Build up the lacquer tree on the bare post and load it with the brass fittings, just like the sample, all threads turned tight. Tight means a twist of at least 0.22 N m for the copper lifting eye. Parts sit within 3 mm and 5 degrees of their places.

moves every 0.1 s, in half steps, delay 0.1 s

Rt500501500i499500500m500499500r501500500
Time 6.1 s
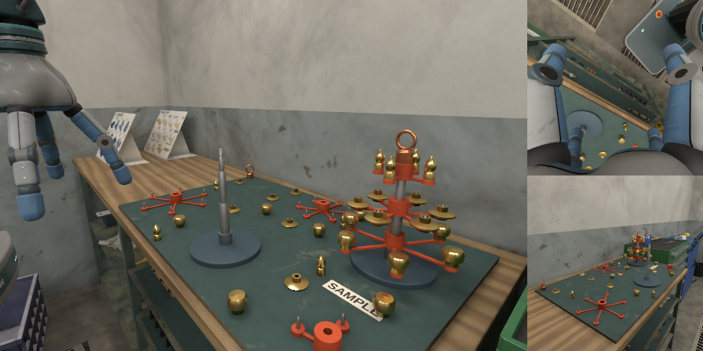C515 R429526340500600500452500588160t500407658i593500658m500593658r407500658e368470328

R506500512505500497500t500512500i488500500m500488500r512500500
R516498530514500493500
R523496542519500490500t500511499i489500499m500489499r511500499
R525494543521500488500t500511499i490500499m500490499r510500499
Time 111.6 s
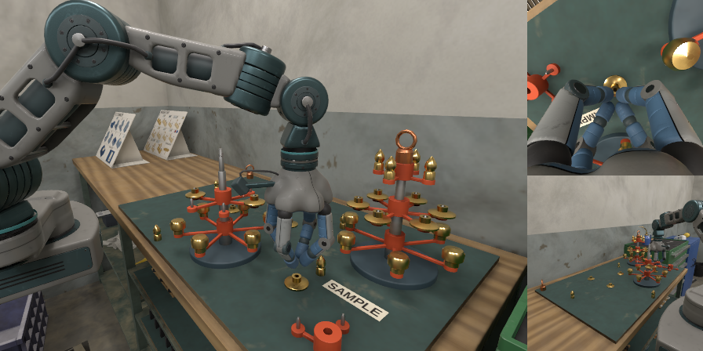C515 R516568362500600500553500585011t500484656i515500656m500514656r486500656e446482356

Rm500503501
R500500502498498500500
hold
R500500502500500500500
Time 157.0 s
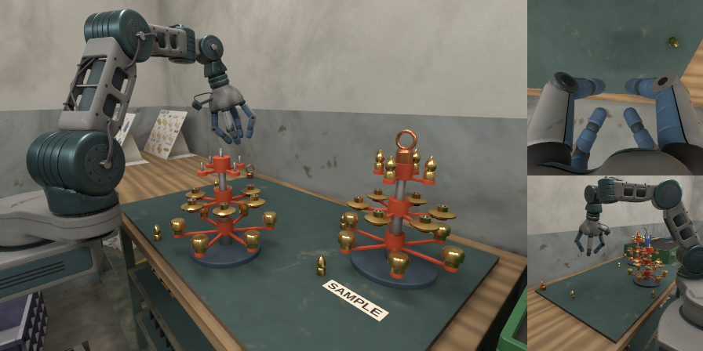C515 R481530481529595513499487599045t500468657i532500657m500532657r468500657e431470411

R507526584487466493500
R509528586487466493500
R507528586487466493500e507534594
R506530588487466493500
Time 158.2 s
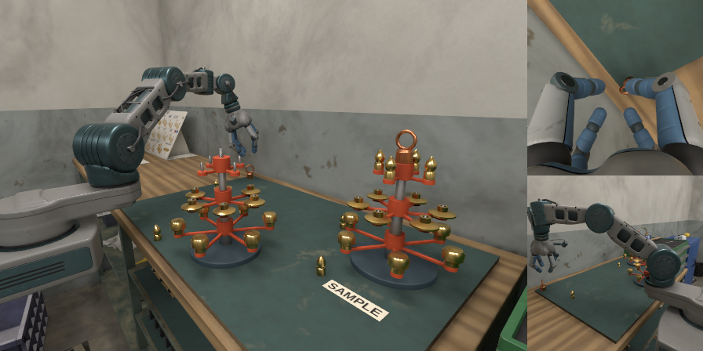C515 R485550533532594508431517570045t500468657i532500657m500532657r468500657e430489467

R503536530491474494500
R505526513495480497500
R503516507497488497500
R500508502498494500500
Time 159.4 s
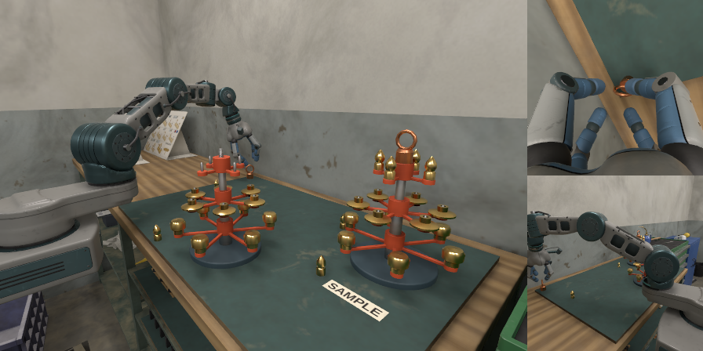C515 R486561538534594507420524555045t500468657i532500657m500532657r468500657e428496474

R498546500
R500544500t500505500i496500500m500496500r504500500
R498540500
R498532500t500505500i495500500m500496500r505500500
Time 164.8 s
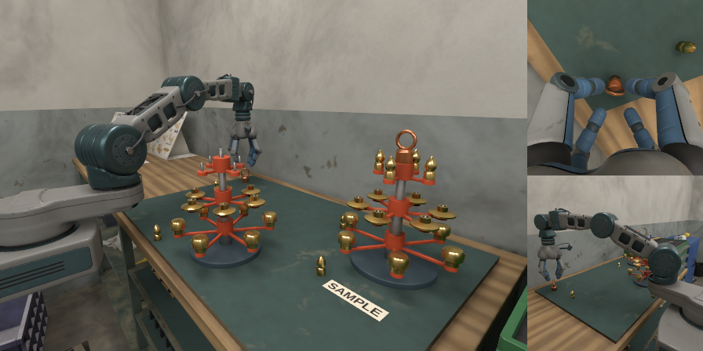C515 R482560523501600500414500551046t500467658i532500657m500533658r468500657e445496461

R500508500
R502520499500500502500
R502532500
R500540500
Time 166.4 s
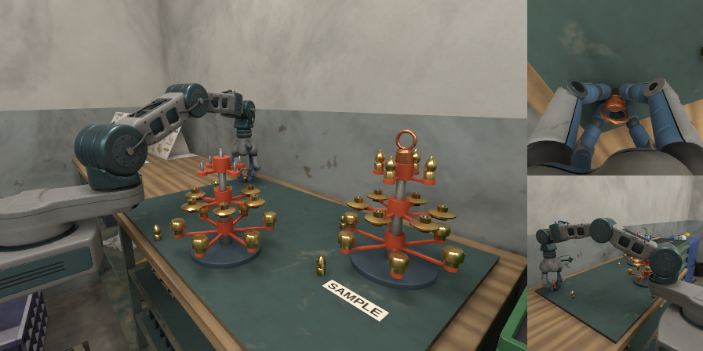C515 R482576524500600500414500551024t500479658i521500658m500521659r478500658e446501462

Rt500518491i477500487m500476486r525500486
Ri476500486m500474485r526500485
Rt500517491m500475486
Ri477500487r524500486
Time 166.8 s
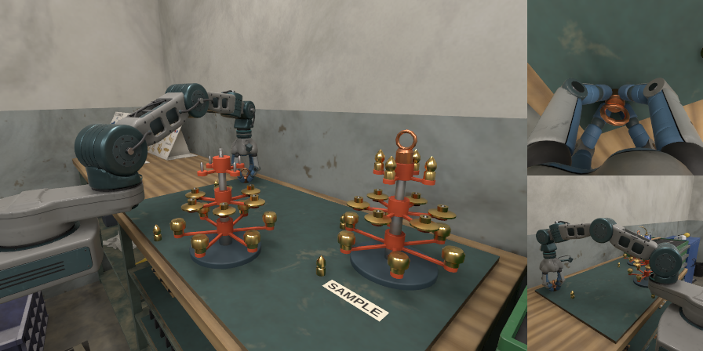C515 R482576524500600499414500551020t500481657i519500657m500520657r480500657e446501462

R500498500
R499488498
R500476492
R500458473502500499500
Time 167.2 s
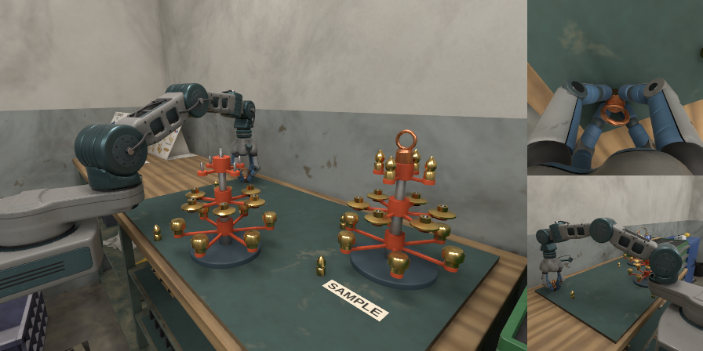C515 R482574523500600499414500551020t500481657i519500657m500520657r480500657e446500461

R498442454503500497500
R496428436501498494500t500518490i474500485m500472483r527500484
R496422427502498492500t500520489i471500482m500469480r530500481
R495422423502500492500t500522487i468500479m500466477r533500478e480436419
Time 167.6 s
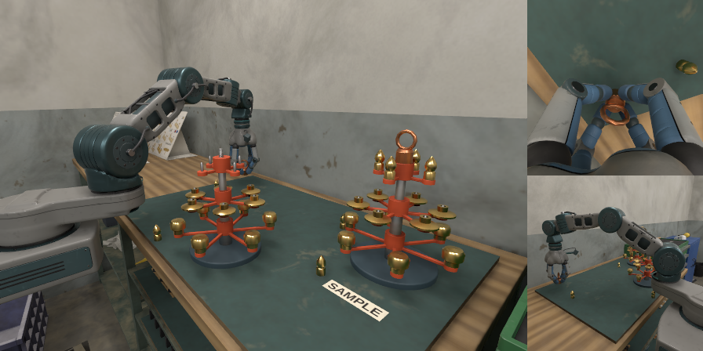C515 R481564515503600501414502551020t500481657i519500657m500520657r480500657e444489452

R496422419502500492500
R497424417501498494500
R494426419501498494500
R495428417501500494500
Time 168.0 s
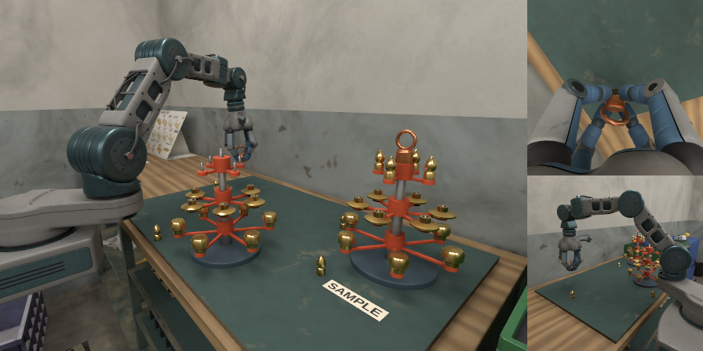C515 R481546495509600504414506550019t500481657i519500656m500520657r480500657e438473429

R494432412499500494500
R492436408499498494500
R491442406501498494500
R488450403501500496500
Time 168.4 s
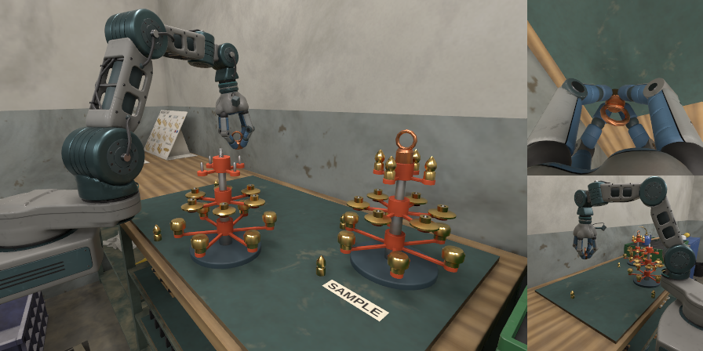C515 R480531477514599505414510549019t500481657i519500656m500520657r480500657e431464410

R486456398499500498500
R485468398
R483478396498500500500
R484486392
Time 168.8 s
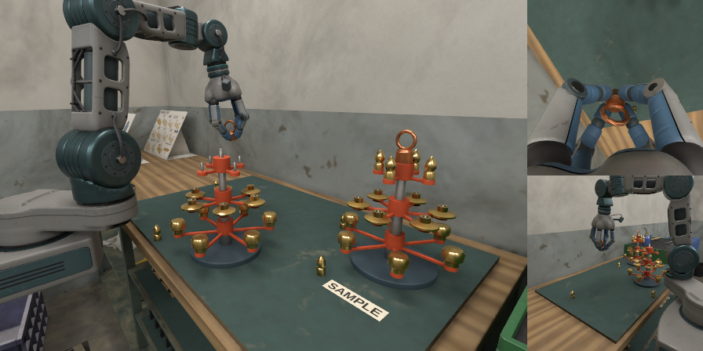C515 R477524458516598506414511549019t500481657i519500656m500520657r480500657e426461396

R486490392
R492490391497500505500
R498490391496500509500
R504488392496502509500
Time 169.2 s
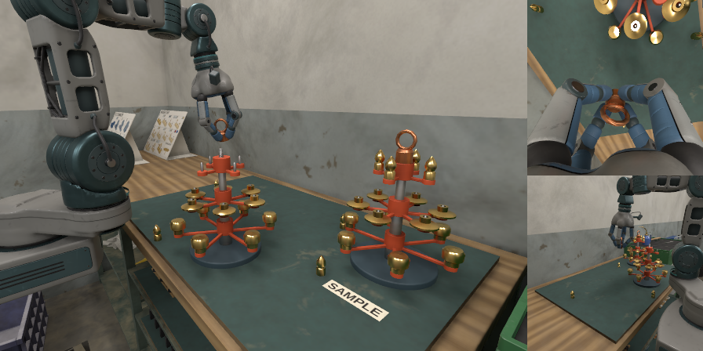C515 R474521431515599505414511549019t500481657i519500656m500520657r480500657e416460374

R508488393495502511500
R514488394495502513500e488498471
R519488398495502513500
R518490414495502511500
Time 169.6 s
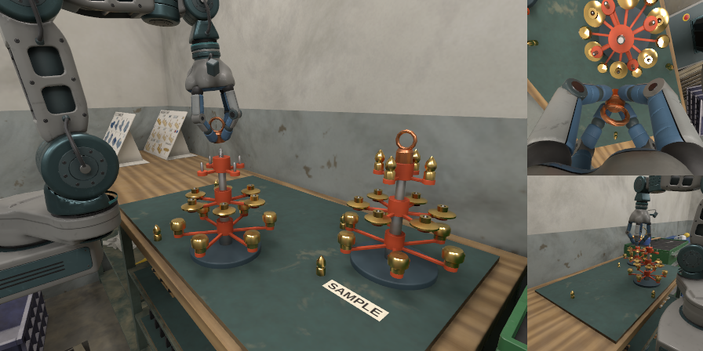C515 R476519411508600502413506550019t500481657i519500656m500520657r480500657e413460368

R516494438496502509500
R515498454496500507500e526500512
R511502470e531500528
R501506486498500501500e525500534
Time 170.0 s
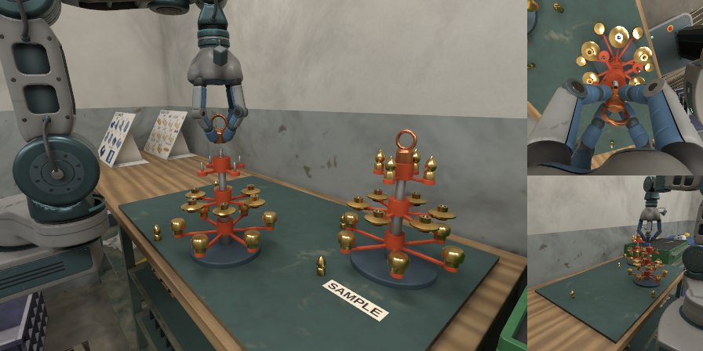C515 R479516395500600500414500551019t500481657i519500656m500520657r480500657e415460367

Re515500526
hold
hold
hold
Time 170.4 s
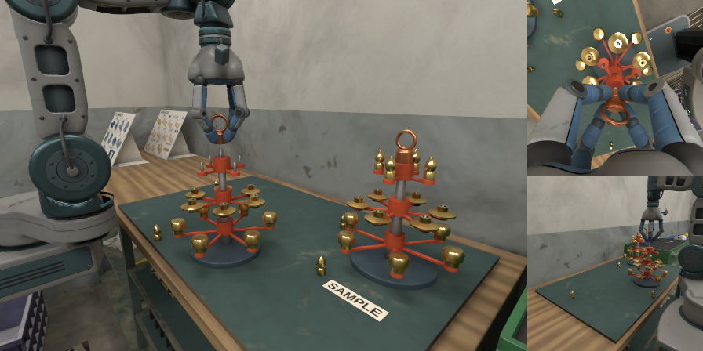C515 R479517394500600500414500551019t500481657i519500656m500520657r480500657e418460372

hold
hold
R502504499e481502494
R500508500e463502490
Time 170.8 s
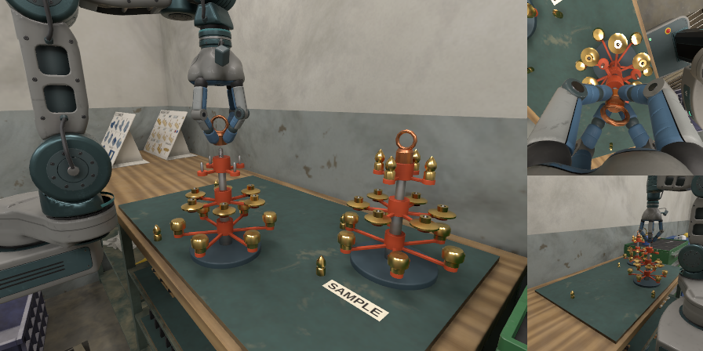C515 R479517394500600499414500551019t500481657i519500656m500520657r480500657e418460372

R496508501e466502496
R496506501e476502505
R500506502e487502503
R498506501
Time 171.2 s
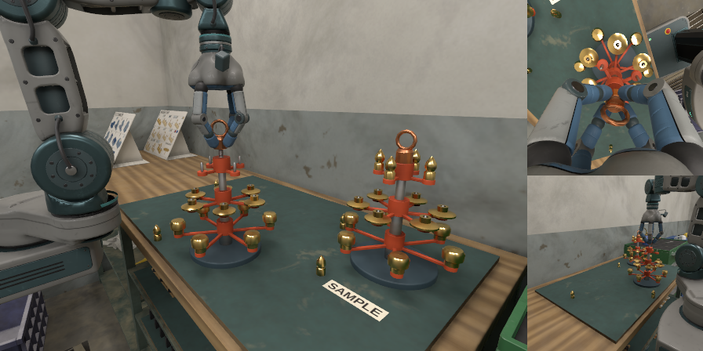C515 R479519394500600499414500551019t500481657i519500656m500520657r480500657e412460372

R499502498
hold
hold
hold
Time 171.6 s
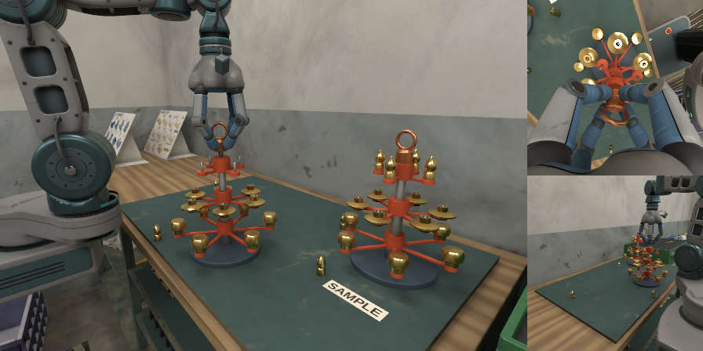C515 R479520394500600499414500550019t500481657i519500656m500520657r480500657e412461372

hold
R500504500
R500510500
R500510500
R500508498
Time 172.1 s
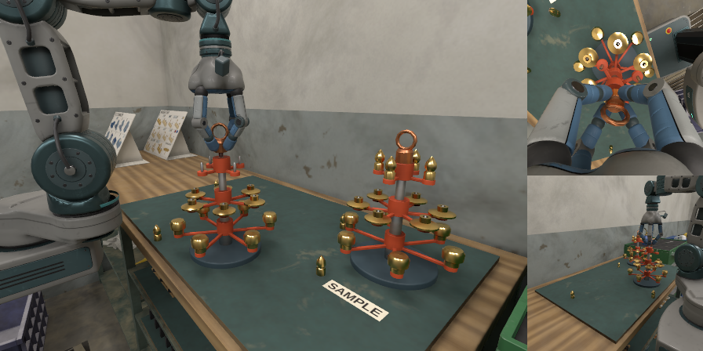C515 R479521394500600499414500551019t500481657i519500656m500520657r480500657e411461372

hold
R499500498500508500500
R499502498500546500500
R499502498500586500500
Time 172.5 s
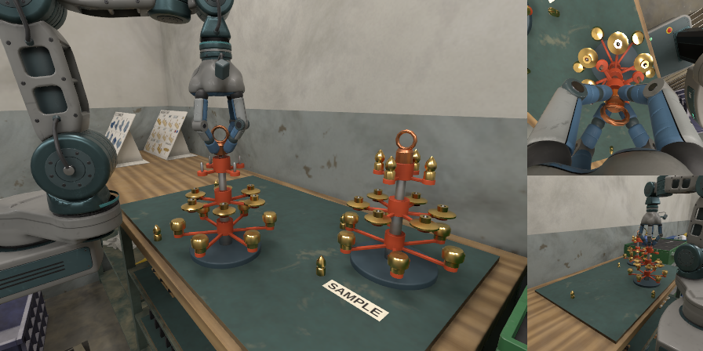C515 R479522394500600499415500552019t500481657i519500656m500520657r480500657e411461372

R498502500500606500500t500521488m499466476
R498502500500612500500
R498500500500612500500
R498500500500610500500
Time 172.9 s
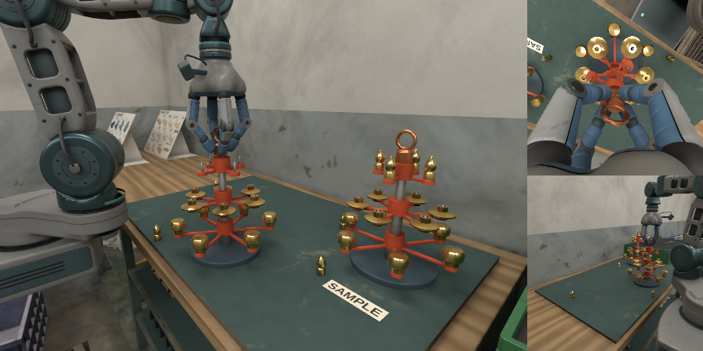C515 R479522394500600500470500595019t500481657i519500656m500520657r480500657e409461376

R498500500500610500500
R498500500500610500500
R498500500500610500500
R498500500500610500500
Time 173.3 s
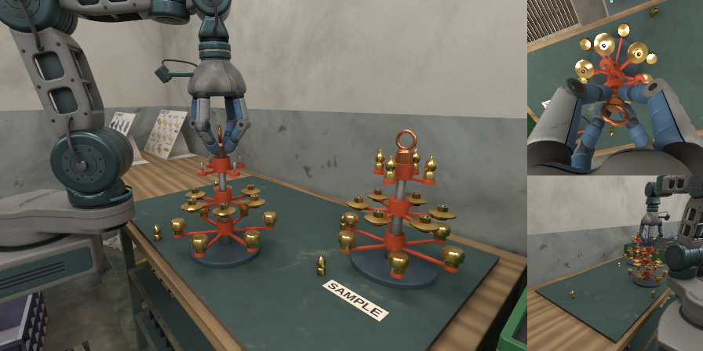C515 R479522394500600500557500582019t500481657i519500656m500520657r480500657e408461384

R498500500500610500500
R498500501500610500500
R500500502500610500500
R500500500500610500500
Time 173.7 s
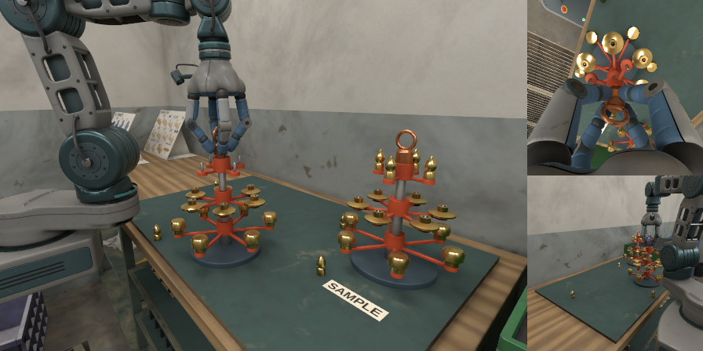C515 R479522394500600500599500514019t500481657i519500656m500520657r480500657e407462391

R500500500500610500500
R500500500500610500500
R500500500500610500500
R500500500500610500500
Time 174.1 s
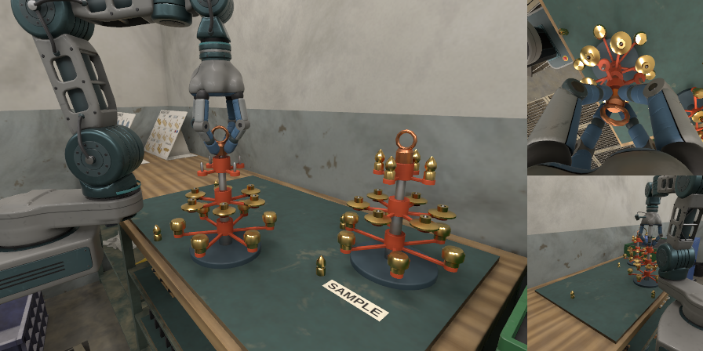C515 R479522394500600500578500437019t500481657i519500656m500520657r480500657e407461397

R500500500500610500500
R500500500500610500500
R500500500500610500500
R500500500498610500500
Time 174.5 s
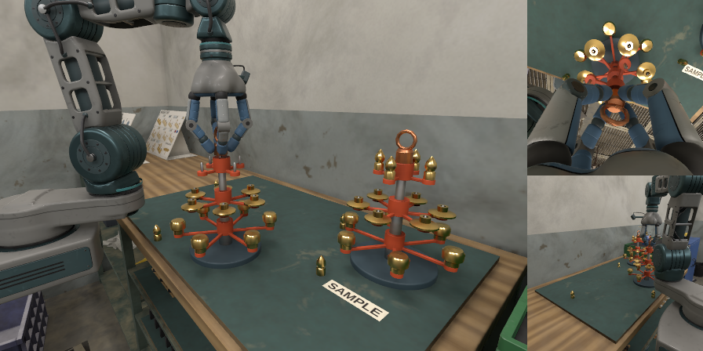C515 R479522394499600500507500400019t500481657i519500656m500519657r480500657e408461404

R500500498498610500500
R500500498500610498500
R500500498500608498500
R500500498498602500500
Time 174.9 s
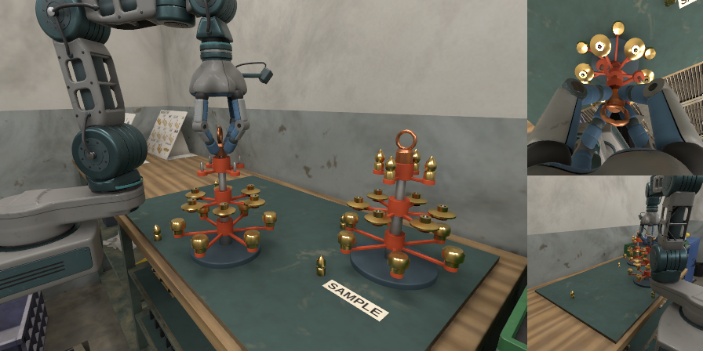C515 R479522394500600500432500426019t500481657i519500656m500519657r480500657e409461408

R500500498498566500500
hold
hold
hold
